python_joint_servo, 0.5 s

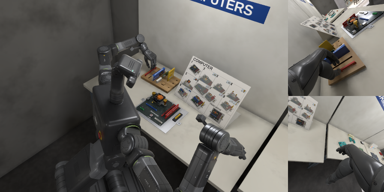R joints 147 86 -83 107 97 -108 22, 340 -443 335, 0 0 -100, 100 0 0, 96, tips 15 -12 123, 21 106 124, 4 106 125, -13 107 122, -28 104 102. L joints 87 82 -79 67 134 -82 -82, 443 519 72, 7 -14 -99, -44 89 -15, 16, tips 15 -32 124, 23 -62 126, 6 -63 126, -10 -40 66, -21 -39 59. Torso joints 204. Base. Camera -128 -767 1110, 27 67 -69, 93 -37 1
right.servo_j([2.561, 1.505, -1.457, 1.875, 1.686, -1.878, 0.388])
right.gripper.move(0.096)
right.move_thumb(0.015, -0.012, 0.123)
right.move_index(0.021, 0.106, 0.124)
right.move_middle(0.004, 0.106, 0.125)
right.move_ring(-0.013, 0.107, 0.122)
right.move_little(-0.028, 0.104, 0.102)
left.servo_j([1.510, 1.437, -1.370, 1.172, 2.335, -1.433, -1.438])
left.gripper.move(0.016)
left.move_thumb(0.015, -0.032, 0.124)
left.move_index(0.023, -0.062, 0.126)
left.move_middle(0.006, -0.063, 0.126)
left.move_ring(-0.010, -0.040, 0.066)
left.move_little(-0.021, -0.039, 0.059)
torso.move(0.204)
base.move(0.000, 0.000, 0.000)

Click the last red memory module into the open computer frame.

left.servo_j([1.443, 1.437, -1.388, 1.173, 2.369, -1.369, -1.490])
left.move_middle(0.006, -0.062, 0.126)
left.move_ring(-0.010, -0.039, 0.066)
left.move_little(-0.022, -0.039, 0.059)
